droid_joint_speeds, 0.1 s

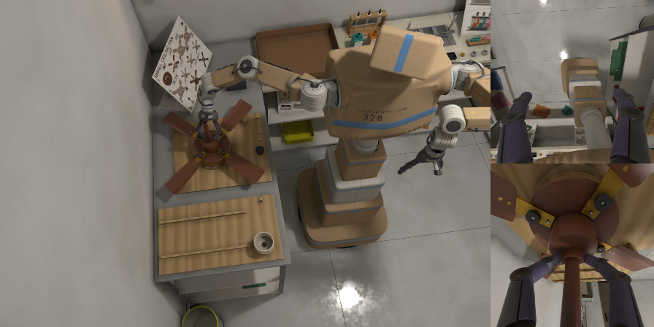R joints 98 138 -129 51 -44 41 -59, -107 -721 150, 47 -12 -87, 25 97 0, 33, tips 0 -25 146, 0 25 146. L joints 113 10 -89 118 -84 22 -70, 281 91 363, 0 0 -100, 0 -100 0, 126, tips 0 75 146, 0 -74 147. Torso joints 665. Base. Camera 881 -551 1754, -46 -1 -89, 11 99 -7

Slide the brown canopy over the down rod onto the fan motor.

[-0.15, 0.07, 0.04, 0.01, -0.02, 0.13, -0.05, 0.58, 0.000, -0.098, 0.001, 0.000, 0.102, 0.001, 0.00, 0.00, 0.00, 0.00, 0.00, 0.00, 0.00, 0.00, 0.000, 0.000, 0.000, 0.000, 0.000, 0.000, 0.000, 0.000, 0.000, 0.00]
